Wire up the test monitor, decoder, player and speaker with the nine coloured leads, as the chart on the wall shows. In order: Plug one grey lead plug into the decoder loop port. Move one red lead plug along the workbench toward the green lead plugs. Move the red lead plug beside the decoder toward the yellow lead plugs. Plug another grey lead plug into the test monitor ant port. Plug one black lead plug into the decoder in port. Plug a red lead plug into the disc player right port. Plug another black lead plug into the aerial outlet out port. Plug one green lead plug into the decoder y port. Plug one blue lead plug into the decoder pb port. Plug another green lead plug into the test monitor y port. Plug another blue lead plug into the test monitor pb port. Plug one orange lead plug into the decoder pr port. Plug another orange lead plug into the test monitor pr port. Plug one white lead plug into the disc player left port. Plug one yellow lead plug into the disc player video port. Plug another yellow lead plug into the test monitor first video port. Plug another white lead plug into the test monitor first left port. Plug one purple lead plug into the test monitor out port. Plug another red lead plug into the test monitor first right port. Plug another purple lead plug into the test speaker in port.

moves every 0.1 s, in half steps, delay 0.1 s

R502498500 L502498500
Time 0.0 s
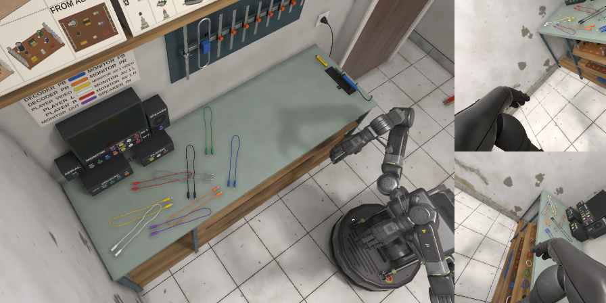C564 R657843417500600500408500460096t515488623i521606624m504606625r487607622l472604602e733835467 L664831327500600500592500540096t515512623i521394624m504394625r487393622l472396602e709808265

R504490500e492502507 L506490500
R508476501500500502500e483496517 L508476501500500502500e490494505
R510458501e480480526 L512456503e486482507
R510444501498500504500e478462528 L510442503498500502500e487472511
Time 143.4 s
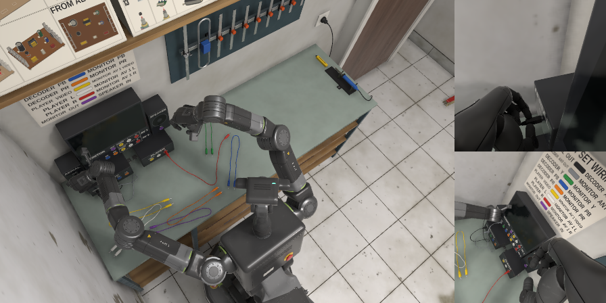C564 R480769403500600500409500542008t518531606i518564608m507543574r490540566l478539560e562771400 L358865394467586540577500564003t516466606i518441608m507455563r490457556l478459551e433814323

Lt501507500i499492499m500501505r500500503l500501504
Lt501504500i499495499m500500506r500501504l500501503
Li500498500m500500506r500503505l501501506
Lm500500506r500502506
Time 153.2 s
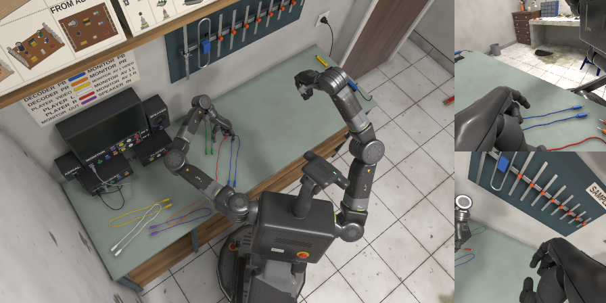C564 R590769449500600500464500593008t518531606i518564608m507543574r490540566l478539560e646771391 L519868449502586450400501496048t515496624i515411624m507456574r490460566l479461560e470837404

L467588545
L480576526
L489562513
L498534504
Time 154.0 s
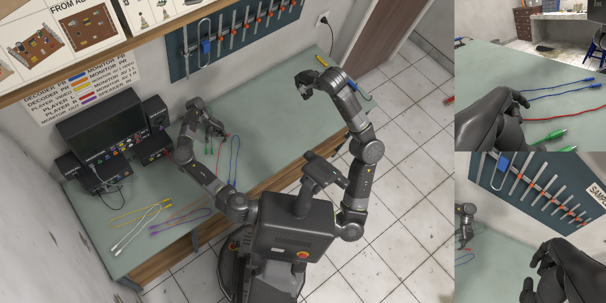C564 R590769450500600500464500593008t518531606i518564608m507543574r490540566l478539560e647771391 L512890459502586450400500496048t515496624i515411624m507456574r490460566l479461560e477844410

L503498492502500498500
L504500474501498488500
L505504458503496482500
L505510454502496478500
L505514462501496482500
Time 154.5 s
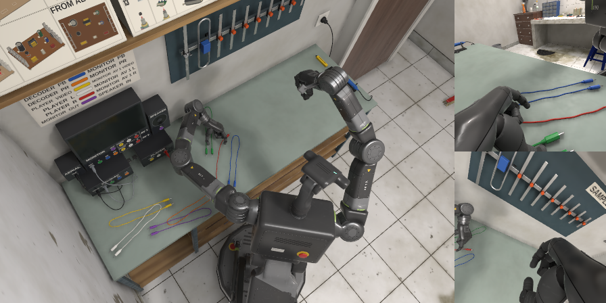C564 R590769450500600500464500593008t518531606i518564608m507543574r490540566l478539560e646771391 L513890456508587451400507495048t515496624i515411624m507456574r490460566l479461560e473845406

L502522476499498488500
L495522488
L484514495
L474502496
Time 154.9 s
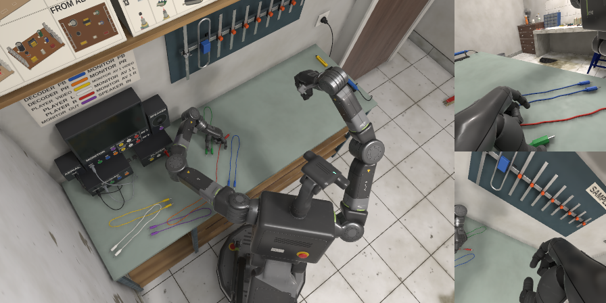C564 R590769450500600500464500593008t518531606i518564608m507543574r490540566l478539560e647771391 L513894450516586451401515494048t515496624i515411624m507456574r490460566l479461560e469847401

L468496496
L472498496t500497496i500504493
L484500497500500504500t500492490i500510485
L496502496500500506500t501489484i501511485
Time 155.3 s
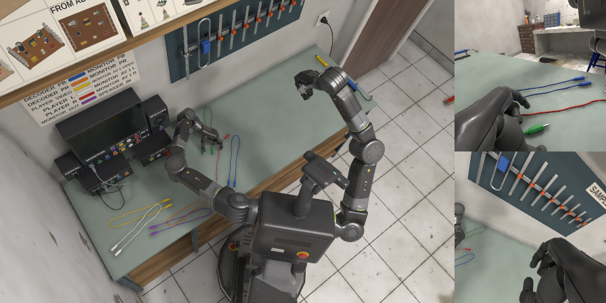C564 R590769450500600500464500593008t518531606i518564608m507543574r490540566l478539560e647771391 L507895450517586451401515493046t515495623i515413623m507456574r490460566l479461560e469847400

L504502498501500508500t501489487i501510491
L504504498500500506500t501490493i502510497
L504504500500500506500t501491497i501509499
L502504498500500506500t501489499
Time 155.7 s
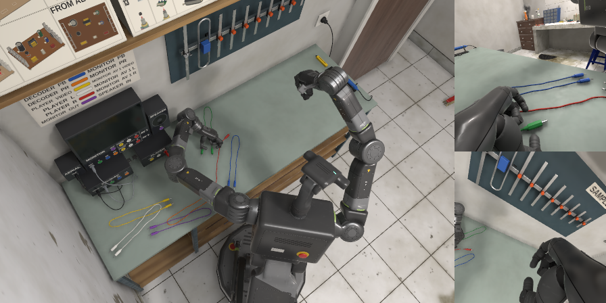C564 R590769450500600500464500593008t518531606i518564608m507543574r490540566l478539560e647771391 L507896450513586451401511494024t516481607i516427608m507456574r490460566l479461560e469847400

L504502498501500508500i501505500
L502502498499500508500i501504500
L504504498499500508500t500506499i501503499
L504504498500500506500t500505500i500501500
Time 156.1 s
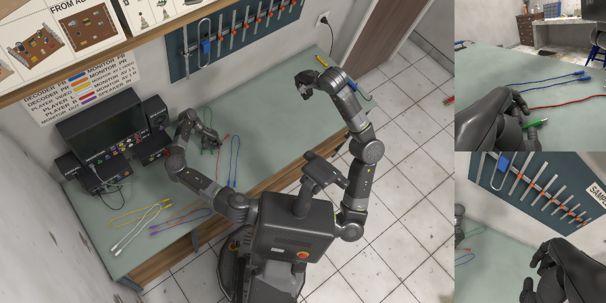C564 R590769450500600500464500593008t518531606i518564608m507543574r490540566l478539560e647771391 L507897450509587451400507493010t517470606i518435608m507456574r490460566l479461560e469847400

L504504498500500506500t500499500
L502502498500500506500t500497500
L502504498498500506500t500496500i500501500
L502504498500500506500t500498499i500504499
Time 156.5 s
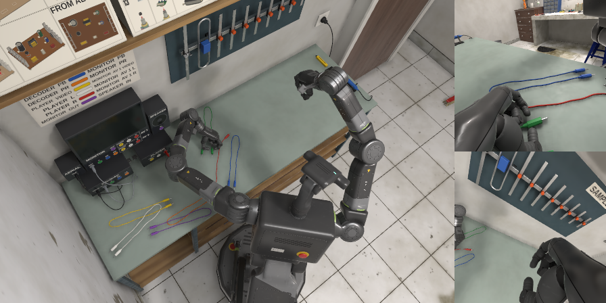C564 R590769450500600500464500593008t518531606i518564608m507543574r490540566l478539560e647771391 L507899450505587451400503493011t517472606i518436608m507456574r490460566l479461560e469847401

L502506498t500499500i500501500
L502508498t500499500i500502500
L502508498i500498501
L502506500i500499500
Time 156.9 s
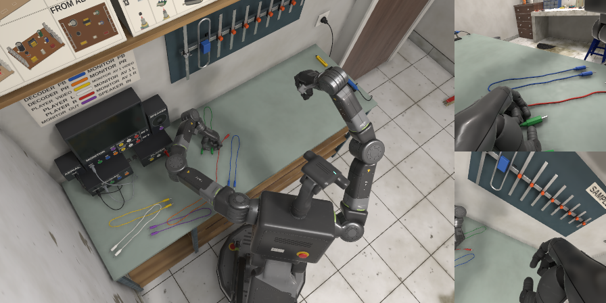C564 R590769450500600500464500593008t518531606i518564608m507543574r490540566l478539560e647771391 L507900450503587451400500493008t517470606i518438608m507456574r490460566l479461560e469847401

L500502500
L500500498
hold
L502500498t500499500i500501500
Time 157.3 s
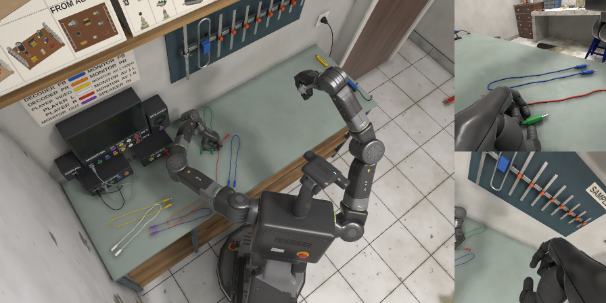C564 R590769450500600500464500593008t518531606i518564608m507543574r490540566l478539560e647771391 L507901450503587451400500493008t517470606i518437608m507456574r490460566l479461560e470847401

Lt500496500i500505500
hold
Lt500496501i501504501
Li501504501
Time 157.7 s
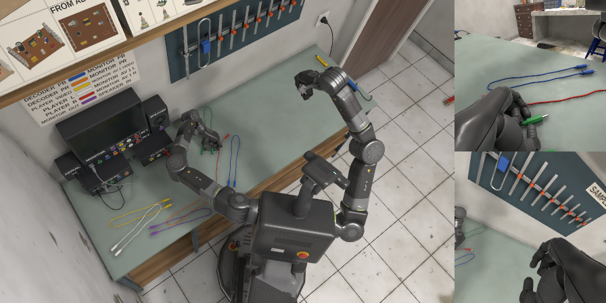C564 R590769450500600500464500593008t518531606i518564608m507543574r490540566l478539560e646771391 L507901450503587451400500493003t518467606i518440607m507456574r490460566l479461560e470847401

Lt500501500i500501500
Lt500499498i500503498m500500499r500500499l500500499
Lt500495497i501506496m500500497r500500497l500500497
Lt500493496i501507496l501500497
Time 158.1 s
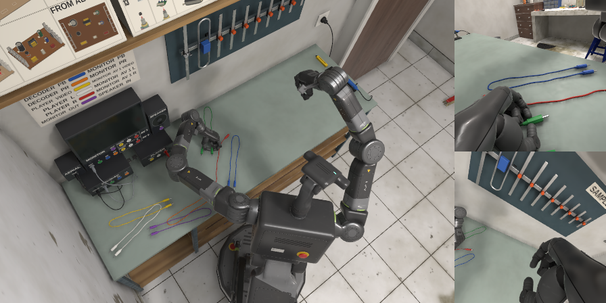C564 R590769450500600500464500593008t518531606i518564608m507543574r490540566l478539560e646771391 L507901450503587451400500493002t518466606i519442607m507456574r490460566l479461559e470847401

L500494498m500500497r500500497
L500488500t500492497i501508497m500500497r500500497l501499498
L500478504t500494498i501506498m500500497l501500498
L500470506t500497499i500503499m500500497r500500497l500500498
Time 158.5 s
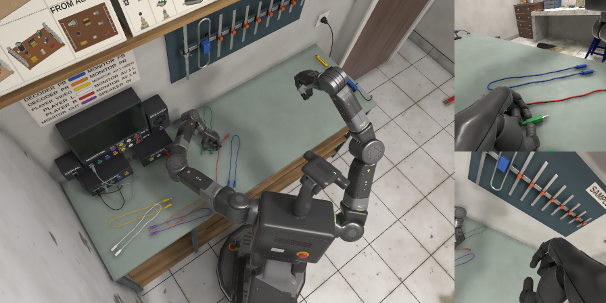C564 R590769450500600500464500593008t518531606i518564608m507543574r490540566l478539560e646771391 L507901450503587451400500493000t518465605i519444607m507456570r490460562l479460556e470847401

L503460508m500500497l500500498
L501454510m500500497r500500497l500500498
L501458512m500500497r500499498l500499498
L501468508
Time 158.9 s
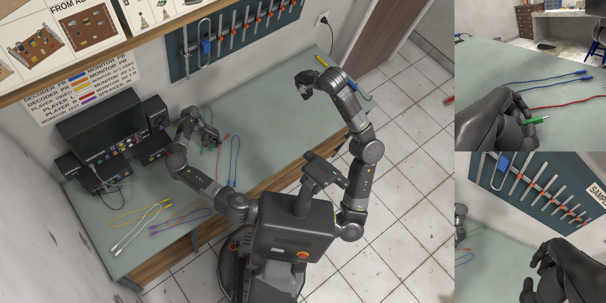C564 R590769450500600500464500593008t518531606i518564608m507543574r490540566l478539560e647771391 L507894452503587451400500493000t517465606i518443608m507456566r491460559l479460553e470845402

L502480504
Lm500499499r499499499l500499499
hold
hold
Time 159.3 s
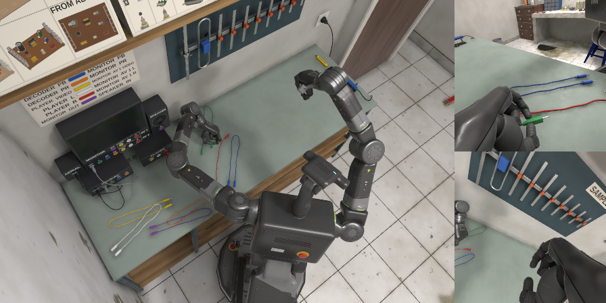C564 R590769450500600500464500593008t518531606i518564608m507543574r490540566l478539560e647771391 L507890454503587451400500493001t517465606i518443608m507455564r490458557l478459552e471844403

L502476498500494500500
L504454494500486500500
L504438476502468496500
L506442451502452494500
L503456436501440492500i501504498r500499500
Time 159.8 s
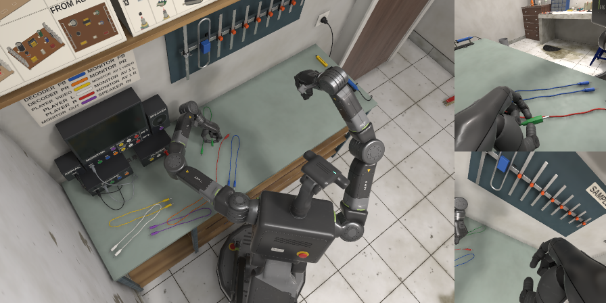C564 R590769450500600500464500593008t518531606i518564608m507543574r490540566l478539560e647771391 L508884452509587452401501484001t517465606i518443608m507455563r490458557l478459551e467842399

L499468432501434492500t501496498i501505497r500499499
L491480432503432492500t501495498i501506497
L483486433504432494500t501494497
L473492434506432494500t501493497i501507497m500500499
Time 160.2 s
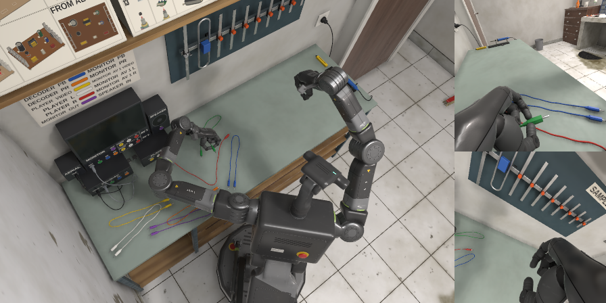C564 R590769449500600500464500593008t518531606i518564608m507543574r490540566l478539560e647771391 L508877441531587462416506445001t518465606i519443607m507455563r490457556l478459551e454833373

L465496434506434494500t501492496i502508496e495430352
L455498435508432495500t501493497i502507496e511436351
L447496438508434495500i501506496e524448358
L437498440508432497500t500496499i500504498r500499499e536454365
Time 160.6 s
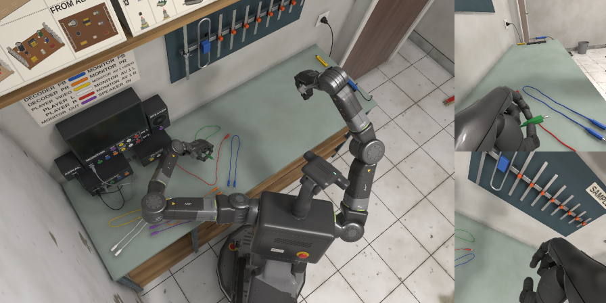C564 R590769449500600500464500593008t518531606i518564608m507543574r490540566l478539560e647771391 L502876429547587483449511415001t518465606i520444608m507455563r490457556l478459551e452819344

L430498445508434497500
L422500450508434499500t500497498i500503498
L415500456508434499500m500500501
L407500463508432501500t501496498i501504498
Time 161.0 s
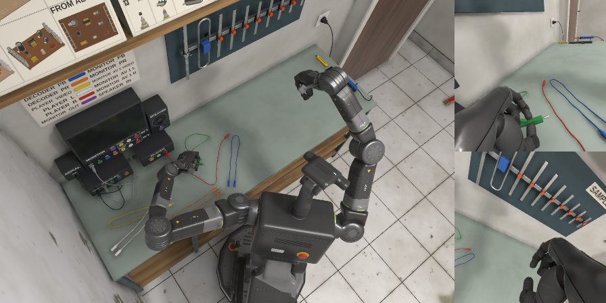C564 R590769449500600500464500593008t518531606i518564608m507543574r490540566l478539560e647771391 L489877420550586510492517402001t518465606i519444608m507455562r490457556l478459551e460811319

L405502467508434501500
L400502471508434503500t501497499i501503498
L398502473506432504500r500500501
L394502474506432506500i500504498
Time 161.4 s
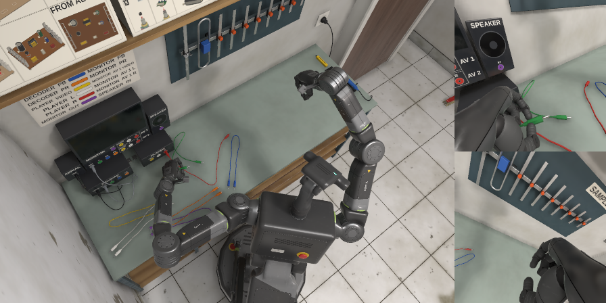C564 R590769449500600500464500593008t518531606i518564608m507543574r490540566l478539560e647771391 L469877414539585536536522409001t518465606i519444608m507455563r490457556l478459551e469808306

L392504474506432506500t500495498
L392504474506432506500t501494497i501505497r500500499
L392504474505432508500i501506496m500500499
L396506474503432508500t501493497i502507496
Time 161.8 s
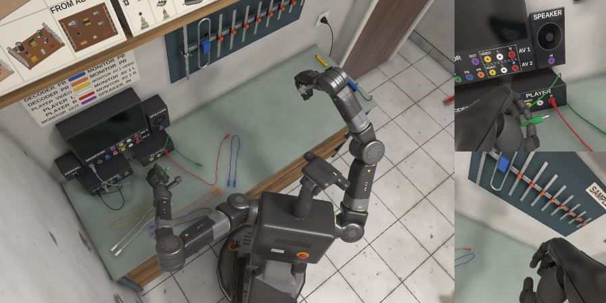C564 R590769449500600500464500593008t518531606i518564608m507543574r490540566l478539560e647771391 L447878409516583553571527435001t518465606i519444608m507455563r490457556l478459551e472804304

L398506473503432510500t501492496i502508495e475480546
L404508473503432508500
L407508469503430510500t501491496i501509496
L417510466501432510500
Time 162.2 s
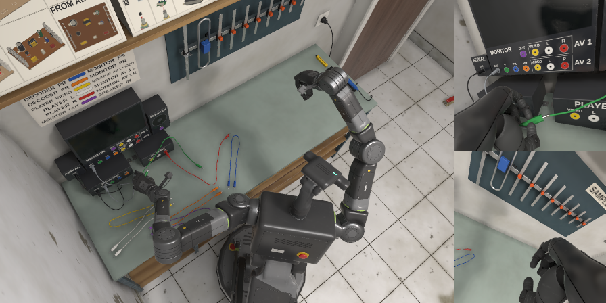C564 R590769449500600500464500593008t518531606i518564608m507543574r490540566l478539560e647771391 L425880404487582556591532474001t518465606i520444608m507455563r490457556l478459551e468801311

L421512462499432510500e467536539
L429516461499436508500e465546539
L437520463499438508500
L452518469498446506500
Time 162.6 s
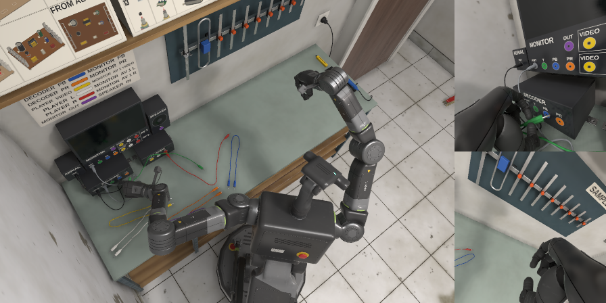C564 R590769449500600500464500593008t518531606i518564608m507543574r490540566l478539560e647771391 L408882396459580543591538516000t519465606i520444608m507455562r490457556l478459551e462806318

L462520477498456504500
L467524488498464504500
L468532496498468504500t500492496i500508495
L472534506498476504500t500495498i500505497
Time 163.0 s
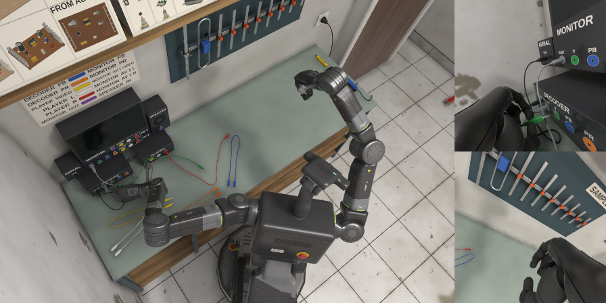C564 R590769449500600500464500593008t518531606i518564608m507543574r490540566l478539560e647771391 L399887390445579527581541543000t519465606i520444608m507455562r490457556l478459551e457812326

L477532512498484502500t500496498i500504497
L489518511m500500501
L496506506
Lr500500501
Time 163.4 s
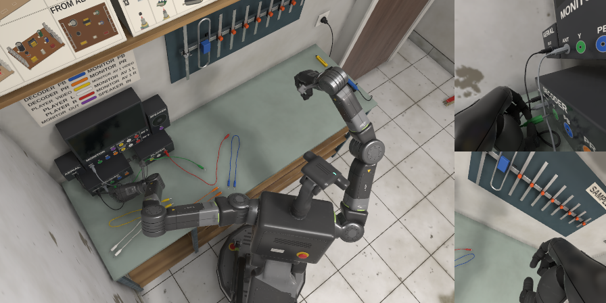C564 R590769450500600500464500593008t518531606i518564608m507543574r490540566l478539560e647771391 L394893391441579520574542552001t518465606i519444608m507455563r490457556l478459551e454817335

hold
hold
hold
hold
hold
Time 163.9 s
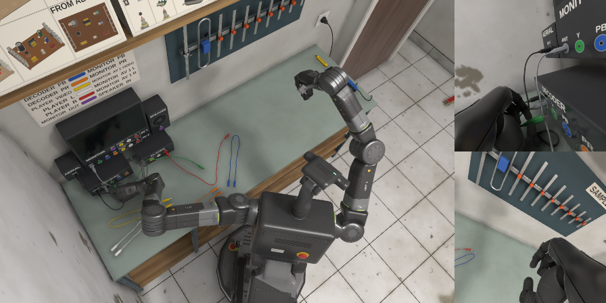C564 R590769449500600500464500593008t518531606i518564608m507543574r490540566l478539560e647771391 L394893391441579520574542552001t518465606i519444608m507455563r490457557l478459551e453818336

L500498500
hold
hold
hold
hold
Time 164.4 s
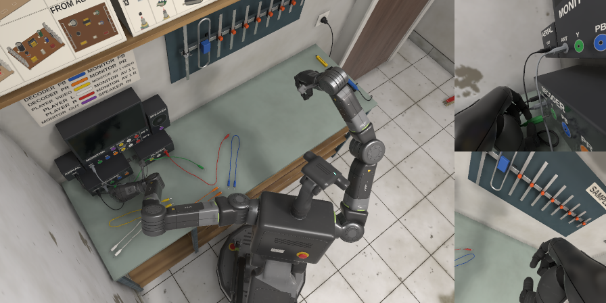C564 R590769449500600500464500593008t518531606i518564608m507543574r490540566l478539560e647771391 L394893391441579520574542552001t518465606i519444608m507455563r490457557l478459551e453818336

L506492504
L511488507
L513488509
L511490507
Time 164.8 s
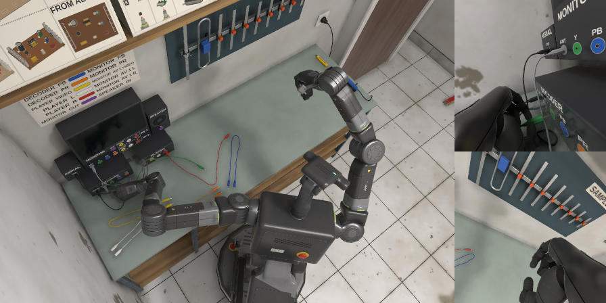C564 R590769449500600500464500593008t518531606i518564608m507543574r490540566l478539560e647771391 L395892393441579520574542552001t518465606i519444608m507455563r490457557l478459551e453818336

L506492506
L500496504
L494500498
L492506495
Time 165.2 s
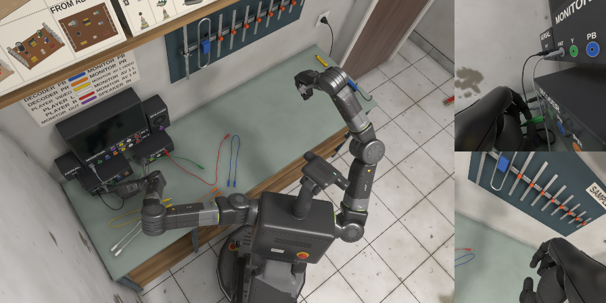C564 R590769449500600500464500593008t518531606i518564608m507543574r490540566l478539560e647771391 L395892393441579520574542552001t518465606i519444608m507455563r490457557l478459551e453818336

L489506491
L491504491
hold
hold
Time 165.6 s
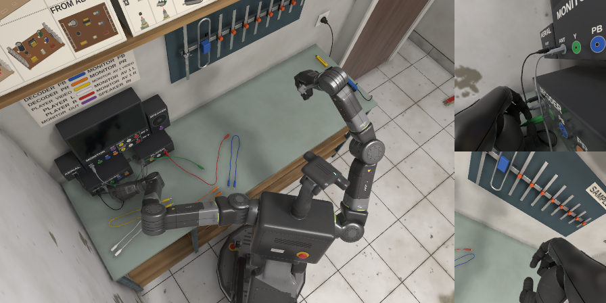C564 R590769449500600500464500593008t518531606i518564608m507543574r490540566l478539560e647771391 L393893392441579520574542552001t518465606i519444608m507455563r490457557l478459551e453818336

hold
hold
L507498491
L513498485
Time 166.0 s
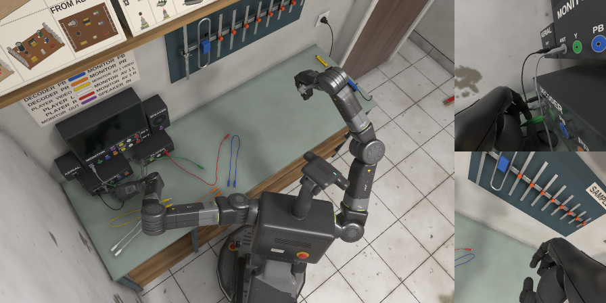C564 R590769449500600500464500593008t518531606i518564608m507543574r490540566l478539560e647771391 L393893392441579520574542552001t518465606i519444608m507455563r490457557l478459551e453818336

L517494485
L519490491
L520484501
L519482509
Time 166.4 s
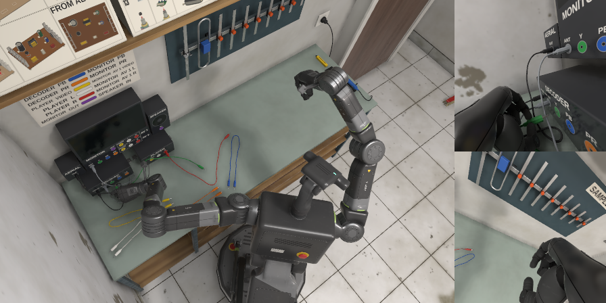C564 R590769449500600500464500593008t518531606i518564608m507543574r490540566l478539560e647771391 L396892390441579520574542552001t518465606i519444608m507455563r490457557l478459551e454817334

L511484517
L501490520
L495494520
L491496515
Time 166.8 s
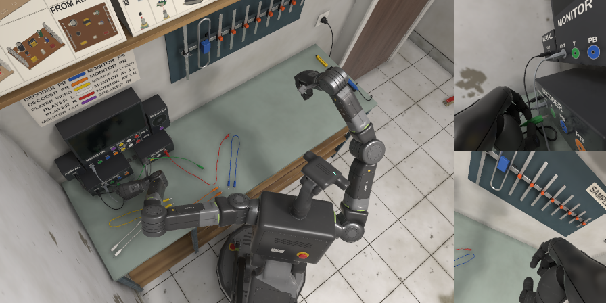C564 R590769449500600500464500593008t518531606i518564608m507543574r490540566l478539560e647771391 L398890393441579520574542552001t518465606i519444608m507455563r490457557l478459551e454817335

L490500505
L490504497
L489508491
L487510487
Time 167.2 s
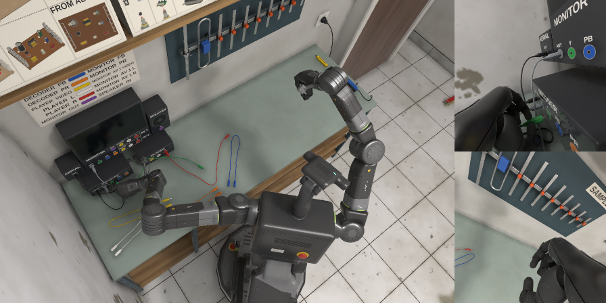C564 R590769449500600500464500593008t518531606i518564608m507543574r490540566l478539560e647771391 L396891394441579520574542552001t518465606i519444608m507455563r490457557l478459551e453818336

L487510489
L489506491
L496502494
hold
